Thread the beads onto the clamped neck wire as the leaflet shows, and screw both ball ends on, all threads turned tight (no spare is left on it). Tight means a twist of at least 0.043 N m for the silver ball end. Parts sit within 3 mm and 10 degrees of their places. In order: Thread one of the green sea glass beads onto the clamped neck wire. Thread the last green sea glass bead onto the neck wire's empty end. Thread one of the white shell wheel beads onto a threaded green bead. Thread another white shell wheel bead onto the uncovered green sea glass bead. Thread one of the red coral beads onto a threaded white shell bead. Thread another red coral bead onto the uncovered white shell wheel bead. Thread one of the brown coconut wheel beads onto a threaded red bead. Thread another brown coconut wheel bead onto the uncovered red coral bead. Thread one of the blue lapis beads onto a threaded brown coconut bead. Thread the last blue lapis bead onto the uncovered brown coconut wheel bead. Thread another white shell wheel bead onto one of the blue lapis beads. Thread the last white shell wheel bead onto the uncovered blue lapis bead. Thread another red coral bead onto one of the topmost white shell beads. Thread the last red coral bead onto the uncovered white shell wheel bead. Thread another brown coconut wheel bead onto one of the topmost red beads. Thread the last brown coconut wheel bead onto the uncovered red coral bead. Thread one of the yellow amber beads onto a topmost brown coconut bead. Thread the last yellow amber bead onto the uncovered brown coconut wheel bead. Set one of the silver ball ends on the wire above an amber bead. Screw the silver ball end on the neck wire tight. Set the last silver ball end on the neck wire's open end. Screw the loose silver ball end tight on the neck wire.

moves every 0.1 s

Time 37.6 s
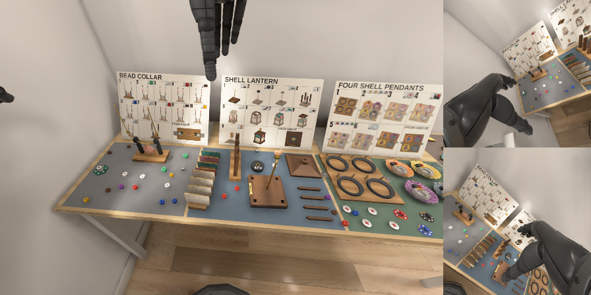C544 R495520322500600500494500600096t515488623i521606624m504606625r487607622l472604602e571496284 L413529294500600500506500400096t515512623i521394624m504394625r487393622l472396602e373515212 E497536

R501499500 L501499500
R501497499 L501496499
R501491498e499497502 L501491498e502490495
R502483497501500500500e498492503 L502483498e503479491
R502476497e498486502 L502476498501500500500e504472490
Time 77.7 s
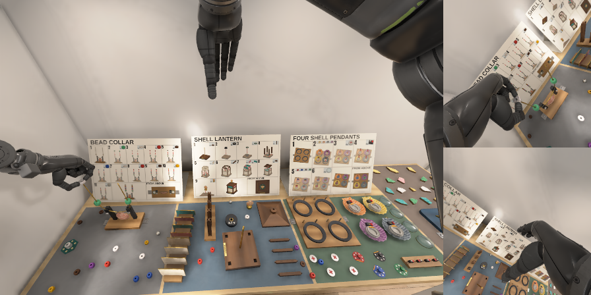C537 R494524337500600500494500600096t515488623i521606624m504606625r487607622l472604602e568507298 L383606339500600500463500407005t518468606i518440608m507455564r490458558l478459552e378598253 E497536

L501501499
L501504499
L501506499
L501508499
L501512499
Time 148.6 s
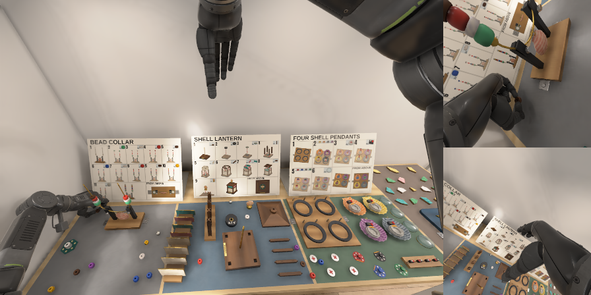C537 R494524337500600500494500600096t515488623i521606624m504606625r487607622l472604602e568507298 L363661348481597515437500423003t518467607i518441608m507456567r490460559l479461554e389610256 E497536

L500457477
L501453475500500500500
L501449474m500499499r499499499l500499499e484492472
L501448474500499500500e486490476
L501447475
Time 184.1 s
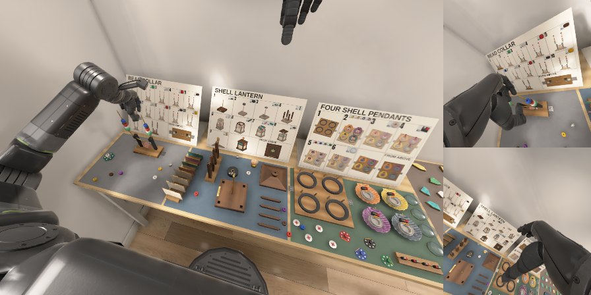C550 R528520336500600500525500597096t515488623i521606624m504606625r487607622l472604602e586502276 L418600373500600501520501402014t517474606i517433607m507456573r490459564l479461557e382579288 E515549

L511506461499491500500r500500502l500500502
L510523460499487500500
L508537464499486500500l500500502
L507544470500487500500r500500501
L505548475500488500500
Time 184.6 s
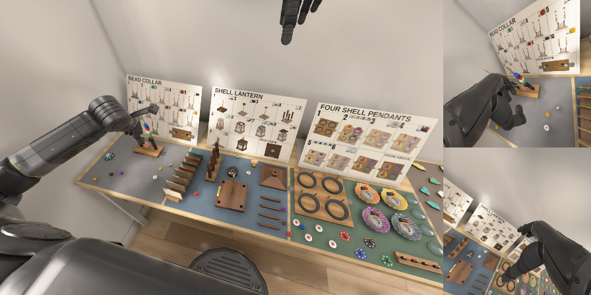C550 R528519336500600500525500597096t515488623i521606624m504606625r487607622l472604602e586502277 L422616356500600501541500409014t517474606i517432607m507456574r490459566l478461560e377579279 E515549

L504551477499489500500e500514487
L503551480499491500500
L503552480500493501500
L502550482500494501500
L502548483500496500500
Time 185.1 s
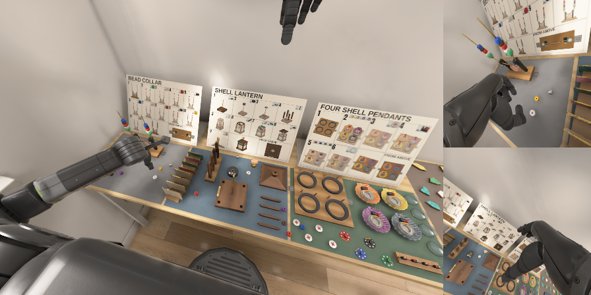C550 R528519336500600500525500597096t515488623i521606624m504606625r487607622l472604602e586502277 L423640347500600500552500415014t517474606i517432607m507456574r490459566l478461560e378588272 E515549

L502541486500497500500
L502533488
L501523492
L500517495
L498511498
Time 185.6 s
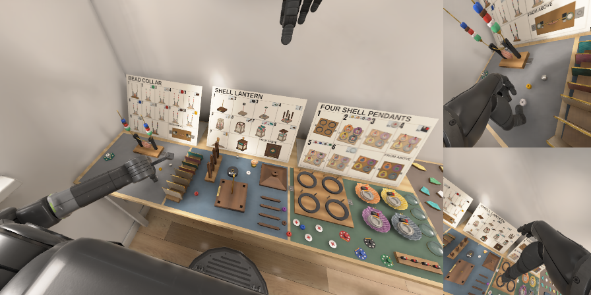C550 R528519336500600500525500597096t515488623i521606624m504606625r487607622l472604602e586502277 L424656342500600500555500416014t517474606i517432607m507456574r490459566l478461560e380595267 E515549

L498507499
L498503500
hold
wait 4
L501499500
L501499501
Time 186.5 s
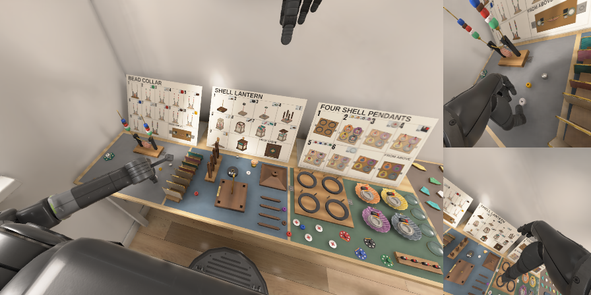C550 R528519336500600500525500597096t515488623i521606624m504606625r487607622l472604602e586502277 L423658342500600500555500416014t517474606i517432607m507456574r490459566l478461560e380595267 E515549

hold
hold
hold
L500504500
L500510500e501502501
L500514500
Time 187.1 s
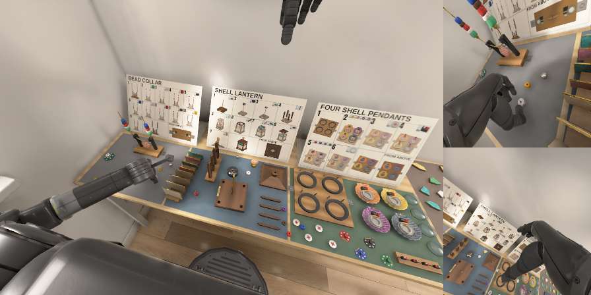C550 R528519336500600500525500597096t515488623i521606624m504606625r487607622l472604602e586502277 L423660343500600500555500416014t517474606i517432607m507456574r490459566l478461560e381596267 E515549

L500513501
L501509500
L501505500
L501502500
L501501500
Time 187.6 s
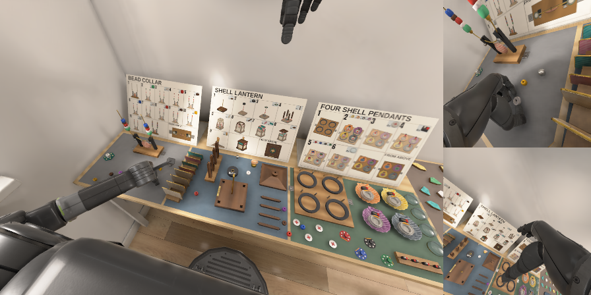C550 R528519336500600500525500597096t515488623i521606624m504606625r487607622l472604602e586502277 L422665343500600500555500416014t517474606i517433607m507456574r490459566l478461560e382598266 E515549

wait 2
Lt500498500i500502501
Lt500495500i500504501
hold
Li500504501
Lt500498500i500504500
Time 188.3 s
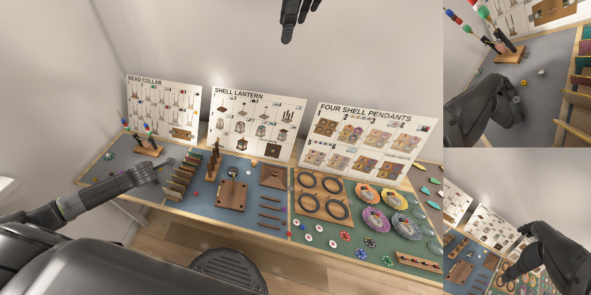C550 R528519336500600500525500597096t515488623i521606624m504606625r487607622l472604602e586502277 L422665343500600501555501416007t517469606i518436607m507456574r490459566l478461560e382598266 E515549

L501501498i500504500
Lt500498500i500505500
Lt500501500i500501500
Lt500499499i500502499m500500498r500500498l501499498
Lm500500497r500500497
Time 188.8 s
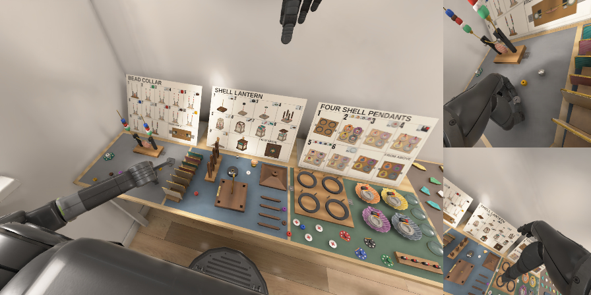C550 R528519336500600500525500597096t515488623i521606624m504606625r487607622l472604602e586502277 L422665343500600501555501416006t517469606i518438607m507456573r490459565l479461559e382598266 E515549

Lt501496499i501504499l501500497
L501498499m500500497r500500497l500500497
L501496499m500500497r500500497
L501494499m500500497l500500498
L500492500t500496498i500504499m500500497r500500497l501499498
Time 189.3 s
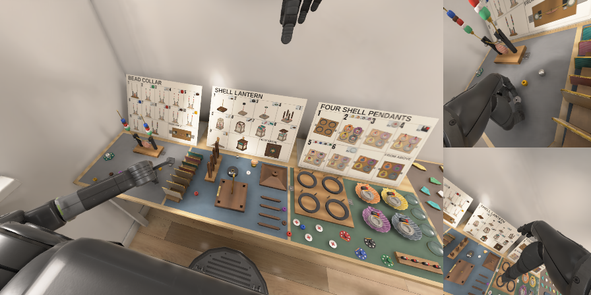C550 R528519336500600500525500597096t515488623i521606624m504606625r487607622l472604602e586502277 L422663343500600500555500416005t518468606i518439607m507456568r490459561l479460555e382597266 E515549

L498489503500501500500m500500497l501499498
L494485507500503500500
L489476514500507500500m500500498r500499498l500499498
L485468520500509500500
L483460525500511500500
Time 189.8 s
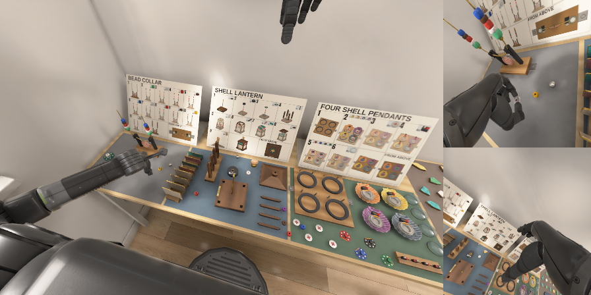C550 R528519336500600500525500597096t515488623i521606624m504606625r487607622l472604602e586502277 L417652349500600500546500411005t517468606i518439608m507456565r490459558l479459552e378589269 E515549

L484456526500512500500
L486453526500511500500
L488451525500510500500
L491450524500508500500
L492449524500507500500
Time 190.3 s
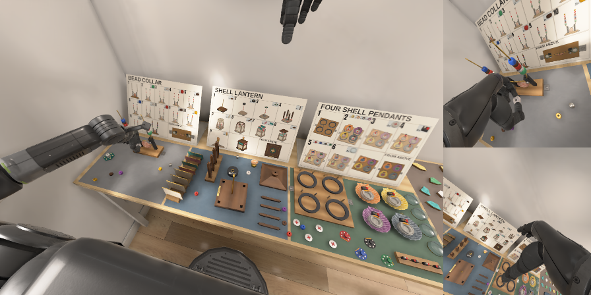C550 R528519336500600500525500597096t515488623i521606624m504606625r487607622l472604602e586502277 L410628362500600500529500404005t517468606i518439608m507456565r490459558l479459552e373573274 E515549

L491450524501505500500
L487452525501503500500
L481457528500502500500
L476462530500502500500
L473470529500503500500
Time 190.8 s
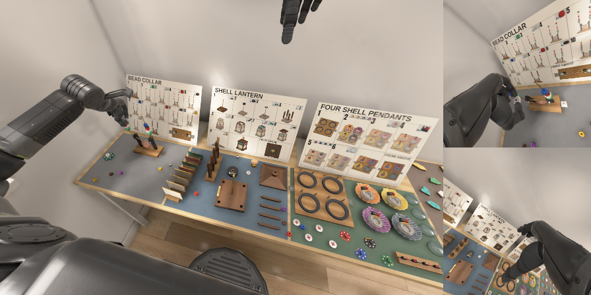C550 R528519336500600500525500597096t515488623i521606624m504606625r487607622l472604602e586502276 L401606377500600500524500403005t517468606i518439608m507456565r490459558l479459552e375572280 E515549

L473478526500504500500
L477485521501504500500
L481489517501503500500
L487493511501502501500
L493496506
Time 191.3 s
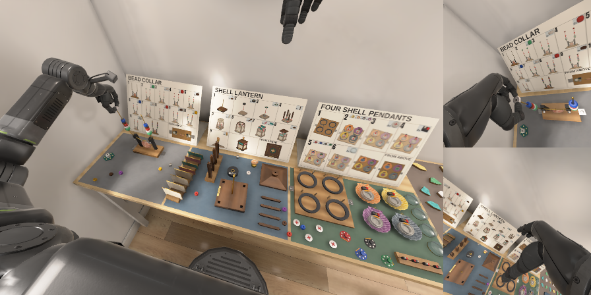C550 R528519336500600500525500597096t515488623i521606624m504606625r487607622l472604602e587502276 L391601386500600500519500402005t517468606i518439608m507456565r490459558l479459552e379573287 E515549

L497497502
hold
hold
hold
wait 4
L501501498
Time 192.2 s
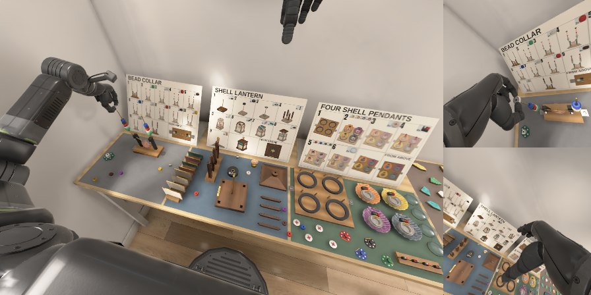C550 R528519336500600500525500597096t515488623i521606624m504606625r487607622l472604602e587502276 L390601386500600500519500402005t517468606i518439608m507456565r490459558l479459552e380573288 E515549

L501504498
L501506498
L501508499
L501512499
L501515499
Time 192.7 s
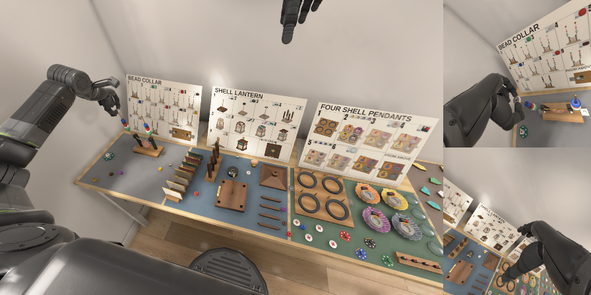C550 R528519336500600500525500597096t515488623i521606624m504606625r487607622l472604602e586502276 L390606386500600500519500402005t517468606i518439608m507456565r490459558l479459552e379574287 E515549

L501511499
hold
hold
hold
L501502499t500499500i500502499
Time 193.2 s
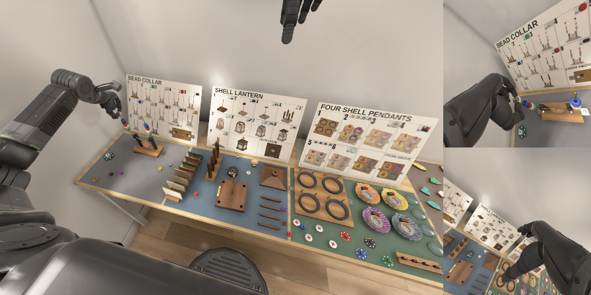C550 R528519336500600500525500597096t515488623i521606624m504606625r487607622l472604602e587502276 L390608386500600500519500402005t517468606i518439608m507456565r490459558l479459552e379575286 E515549

L501506499t500501500i500501500
L501507499i500499500
L501504499t500502500i500498500
Lt500502500i500497500
L501497499t500503501i500497500
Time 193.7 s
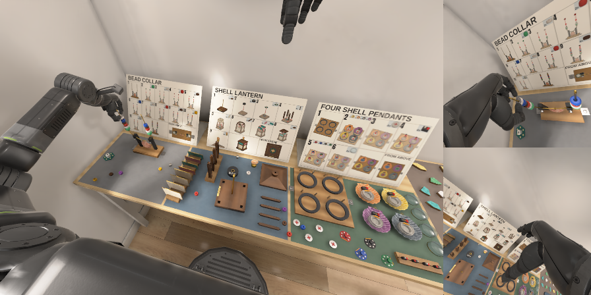C550 R528519336500600500525500597096t515488623i521606624m504606625r487607622l472604602e587502276 L390611386500600500519500402009t517470607i518437608m507456565r490459558l479459552e380576286 E515549

L501491499t500504500i499495500m500501504r500500502l500501502
L500484499m500500506r500500504l500501504
L500476499m500500506r500501503l500501503
L501473498m499500505
L501477499m499500504r500500502l500500502
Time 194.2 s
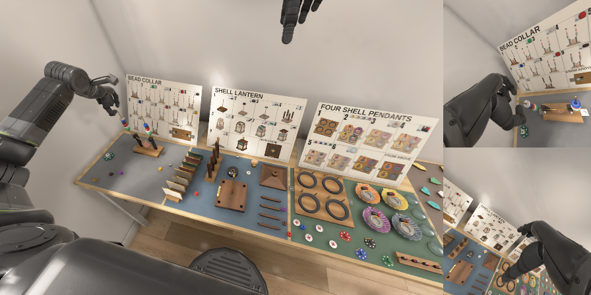C550 R528519336500600500525500597096t515488623i521606624m504606625r487607622l472604602e587502276 L390602386500600500519500402014t517474606i517432608m506457572r490459561l478460555e380574287 E515549

L501484499r500500502
L501491499
Lr500500502l500500502
Lr500500502
Lr500500502
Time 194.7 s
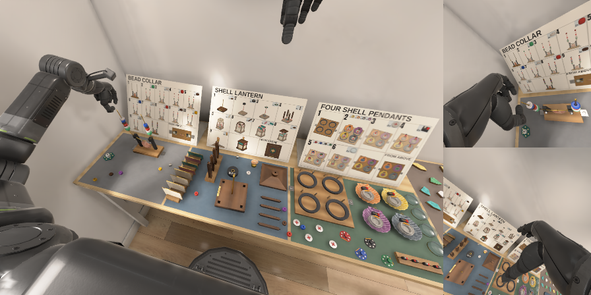C550 R528519336500600500525500597096t515488623i521606624m504606625r487607622l472604602e587502276 L390599386500600500519500402014t517474607i517432608m506456574r490459564l478460558e380573288 E515549

Lr500500502e498496499
Ll501501501e496489499
Le493483496
Le493480497
Le494482497
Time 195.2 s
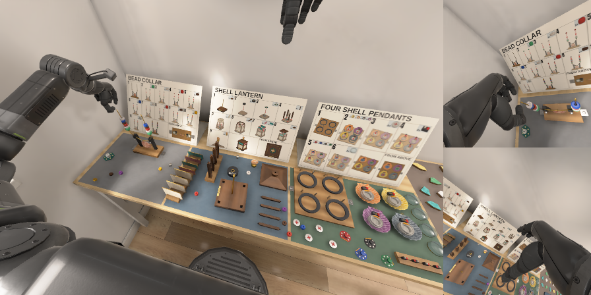C550 R528519336500600500525500597096t515488623i521606624m504606625r487607622l472604602e587502276 L390599386500600500519500402014t517474607i517432608m506456574r490459566l479461559e378567287 E515549

Le495483497
Le496485497
Le497486499
Le498488500
Le498489499
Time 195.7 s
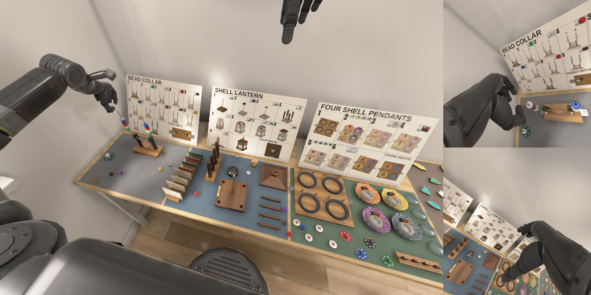C550 R528519336500600500525500597096t515488623i521606624m504606625r487607622l472604602e587502276 L390599386500600500519500402014t517474607i517432608m506456574r490459566l479461560e376560286 E515549

Le498489498
hold
Le499492500
Le499491500
Le499489501
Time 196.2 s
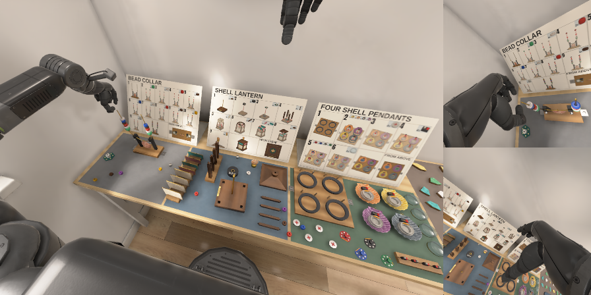C550 R528519336500600500525500597096t515488623i521606624m504606625r487607622l472604602e587502276 L390599386500600500519500402014t517474607i517432608m506456574r490459566l479461560e375555286 E515549

hold
hold
hold
hold
L507497497
L515497495500501500500
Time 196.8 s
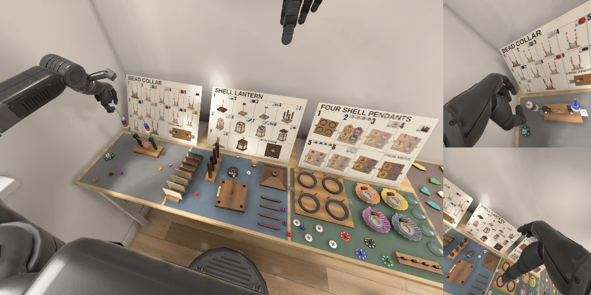C550 R528519336500600500525500597096t515488623i521606624m504606625r487607622l472604602e587502276 L391599386500600500519500402014t517474607i517432608m506456574r490459566l479461560e375554286 E515549

L527497491
L539498489
L549499487
L555501486499499500500e505499510
L556502485e508498514
